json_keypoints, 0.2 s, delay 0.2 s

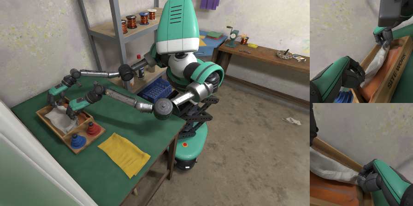R 843 -262 848, 39 7 -92, 90 18 39, 0, tips 16 43 122, 22 58 125, 4 56 124, -12 52 122, -28 55 110. L 767 -97 862, 40 -8 -91, -89 20 -40, 0, tips 16 -45 122, 21 -57 125, 4 -55 124, -13 -52 122, -28 -54 109. Base. Camera 711 634 1488, -39 -62 -68, -84 55 -1
{"right": {"points": [796.6, -269.9, 957.9, 834.1, -263.4, 843.7, 852.1, -259.7, 851.5], "thumb": [16.5, 43.4, 121.7], "index": [21.6, 57.7, 125.2], "middle": [4.5, 56.3, 124.3], "ring": [-12.5, 52.4, 121.5], "little": [-28.0, 54.9, 109.5]}, "left": {"points": [719.8, -86.9, 971.3, 758.4, -94.8, 857.6, 776.2, -98.9, 865.7], "thumb": [15.6, -45.3, 121.7], "index": [20.8, -57.4, 124.8], "middle": [3.7, -55.3, 124.1], "ring": [-12.6, -52.4, 121.9], "little": [-28.1, -54.0, 109.4]}, "base": [0.0, 0.0, 0.000]}

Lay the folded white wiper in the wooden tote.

{"right": {"points": [791.6, -272.9, 947.8, 820.2, -267.7, 830.9, 838.8, -263.9, 837.4], "thumb": [16.9, 52.6, 117.9], "index": [20.8, 49.0, 122.2], "middle": [4.6, 53.7, 123.2], "little": [-28.0, 54.8, 109.5]}, "left": {"points": [713.5, -94.6, 958.4, 743.0, -99.8, 841.7, 761.4, -104.1, 848.3], "thumb": [16.7, -53.5, 118.5], "index": [20.3, -49.3, 121.7], "middle": [3.9, -53.6, 124.0], "ring": [-12.6, -53.1, 121.9], "little": [-28.0, -54.0, 109.4]}}
